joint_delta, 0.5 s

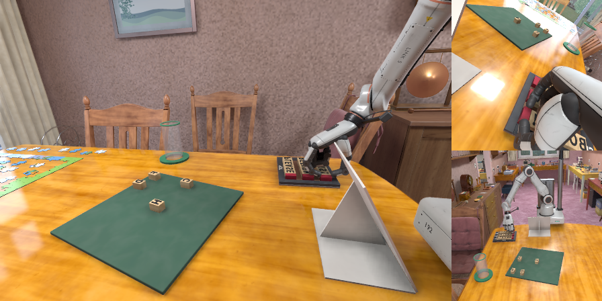R joints 74 26 122 40 56 -132, 310 -356 22, -2 17 -99, 100 5 -1, 15, tips 24 41 155, 24 91 157, 9 62 97, -14 58 87, -30 57 79. Torso joints 578. Base. Camera 471 361 376, 23 -91 -35, -97 -23 -4

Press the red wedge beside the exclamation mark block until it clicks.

R500498499498502502504t500497500i500503500m500500500r500500499l500500500 B500500500
